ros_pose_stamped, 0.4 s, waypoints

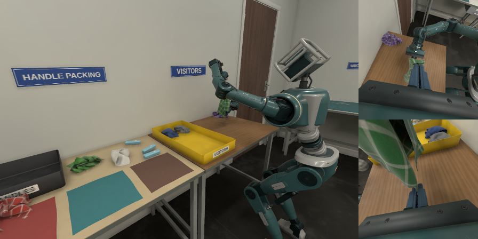R 536 12 905, 0 79 -61, 100 0 0, 2. L 520 80 1157, 1 -67 -74, -100 -2 0, 2. Base. Camera -278 1157 1287, 75 -58 -30, -62 -79 -2
right_pose: {position: {x: 0.5359, y: 0.0117, z: 0.9045}, orientation: {x: -0.634, y: -0.635, z: -0.311, w: 0.312}}
right_gripper: {position: 0.0019}
left_pose: {position: {x: 0.5204, y: 0.0797, z: 1.1574}, orientation: {x: 0.668, y: -0.652, z: 0.255, w: 0.251}}
left_gripper: {position: 0.0021}
base: {forward: 0.0000, left: 0.0000, turn_left: 0.000}

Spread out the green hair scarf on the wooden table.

right_pose: {position: {x: 0.5367, y: -0.0213, z: 0.9231}, orientation: {x: -0.634, y: -0.635, z: -0.311, w: 0.312}}
right_gripper: {position: 0.0005}
left_pose: {position: {x: 0.5253, y: 0.0860, z: 1.1502}, orientation: {x: 0.668, y: -0.653, z: 0.256, w: 0.251}}
left_gripper: {position: 0.0047}
base: {forward: 0.0000, left: 0.0004, turn_left: 0.000}
